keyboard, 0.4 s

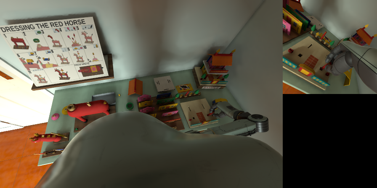R 530 749 269, 1 100 8, -20 -8 98, 8, tips 20 42 148, 31 66 150, 8 70 150, -14 51 67. Base. Head -19 60. Camera 840, 0 87 49, 100 0 0

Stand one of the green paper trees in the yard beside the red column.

> r7 w1 z14 thumb -1 -3 0 index -1 5 0 middle 0 3 0 ring 0 -2 9
